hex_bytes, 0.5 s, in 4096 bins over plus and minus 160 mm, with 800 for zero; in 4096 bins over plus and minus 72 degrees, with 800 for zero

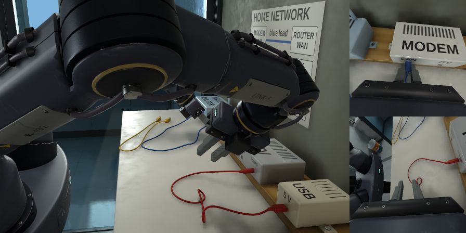R 72 247 580, -47 71 52, 87 47 15, 24. L 123 328 1012, 64 76 10, 15 0 -99, 15. Base. Camera 372, 0 28 96, 100 0 0

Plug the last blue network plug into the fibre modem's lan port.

800800800800800800C8980B7FE7FA800800800AFA800800800
